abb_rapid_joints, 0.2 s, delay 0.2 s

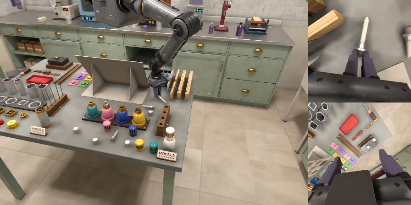R joints -12 137 12 102 -73 43 119, 425 -459 493, 0 0 -100, 0 -100 0, 94. L joints 36 85 -139 132 20 -50 -17, 4 372 26, 1 10 -100, 99 -12 0, 15. Torso joints 754. Base. Camera 768 1131 751, -56 -58 -59, -72 69 0
T_ROB_R: MoveAbsJ [-12.3,136.9,12.1,101.6,-73.2,43.2,118.7], vmax, fine, tool0;
T_ROB_R: g_MoveTo 94.0;
T_ROB_L: MoveAbsJ [36.5,85.4,-138.9,131.8,19.5,-49.7,-17.3], vmax, fine, tool0;
T_ROB_L: g_MoveTo 14.7;
Set_torso [754.3];
Set_base [0.0,0.0,0.0];

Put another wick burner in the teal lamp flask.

T_ROB_R: MoveAbsJ [-12.3,136.8,12.1,101.7,-73.2,43.1,118.8], vmax, fine, tool0;
T_ROB_L: MoveAbsJ [31.0,98.4,-120.0,138.4,-4.0,-41.8,-10.1], vmax, fine, tool0;
T_ROB_L: g_MoveTo 9.8;
Set_base [-0.1,0.2,0.0];
